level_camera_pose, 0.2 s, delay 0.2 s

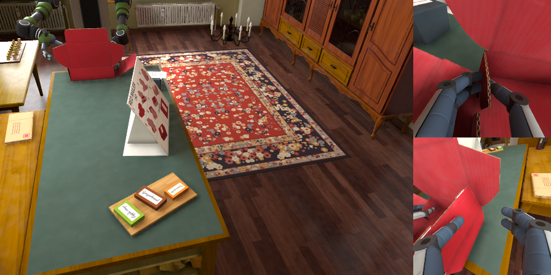R -781 802 1720, 63 49 -61, -73 8 -68, 65, tips 0 -41 146, 12 41 146, -12 41 146. L -502 902 1780, 19 55 -81, -95 -11 -30, 0, tips 0 8 144, 12 -7 146, -12 -6 145. Base. Camera 942, 4 61 79, 100 -6 0
R305700680563549439427508432065t500500500i500500500m500500500 L374725695519555419405489470000t500500500i500500500m500500500 B500500500

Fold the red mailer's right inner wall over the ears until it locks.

R311703683557555439419523446067t500498499m500499500 L374727695519553418405488470000t500471482i500522487m500523488
